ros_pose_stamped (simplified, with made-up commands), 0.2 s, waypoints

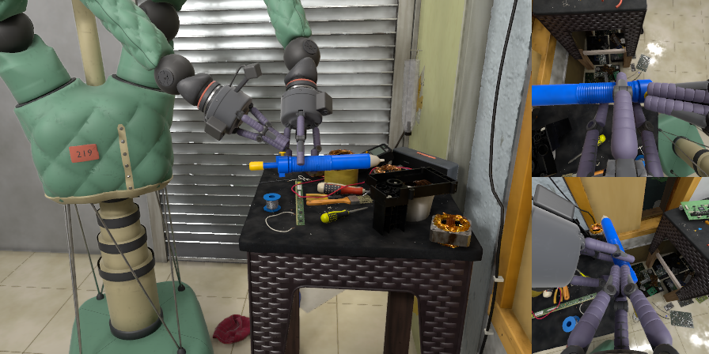R 549 329 231, 48 72 -51, 87 -31 38, 2. L 564 362 188, 62 -25 -74, 1 -95 32, 42. Camera 1351 58 495, -89 27 -37, 30 95 -3
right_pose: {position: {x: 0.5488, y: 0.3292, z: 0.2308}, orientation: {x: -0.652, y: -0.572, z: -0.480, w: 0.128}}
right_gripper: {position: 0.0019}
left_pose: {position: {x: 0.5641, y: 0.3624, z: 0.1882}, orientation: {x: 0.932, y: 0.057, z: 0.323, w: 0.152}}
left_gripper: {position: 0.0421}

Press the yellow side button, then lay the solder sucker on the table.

right_pose: {position: {x: 0.5471, y: 0.3285, z: 0.2043}, orientation: {x: -0.653, y: -0.572, z: -0.479, w: 0.128}}
right_gripper: {position: 0.0013}
left_pose: {position: {x: 0.5639, y: 0.3612, z: 0.1898}, orientation: {x: 0.932, y: 0.055, z: 0.324, w: 0.155}}
left_gripper: {position: 0.0311}
